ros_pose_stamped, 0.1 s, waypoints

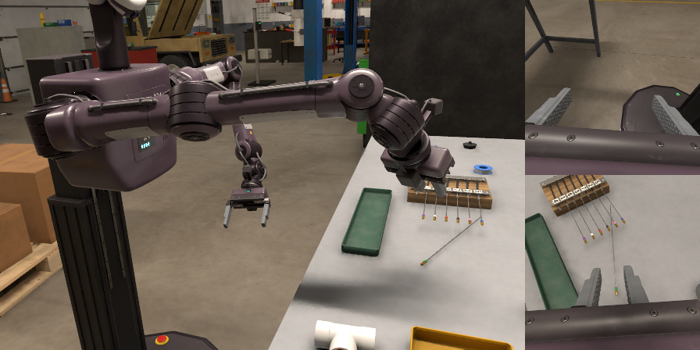R 776 -34 1020, 30 61 -73, 90 -44 0, 30. L 263 230 755, 15 -87 -47, -99 -12 -10, 110. Camera 755 -873 1343, -34 88 -34, 94 34 -5
right_pose: {position: {x: 0.7757, y: -0.0336, z: 1.0204}, orientation: {x: -0.789, y: -0.493, z: -0.310, w: 0.194}}
right_gripper: {position: 0.0299}
left_pose: {position: {x: 0.2632, y: 0.2296, z: 0.7549}, orientation: {x: 0.626, y: -0.588, z: 0.410, w: 0.307}}
left_gripper: {position: 0.1100}

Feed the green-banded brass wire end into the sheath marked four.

right_pose: {position: {x: 0.7761, y: -0.0337, z: 1.0109}, orientation: {x: -0.789, y: -0.494, z: -0.310, w: 0.194}}
left_pose: {position: {x: 0.2631, y: 0.2302, z: 0.7446}, orientation: {x: 0.626, y: -0.589, z: 0.411, w: 0.306}}
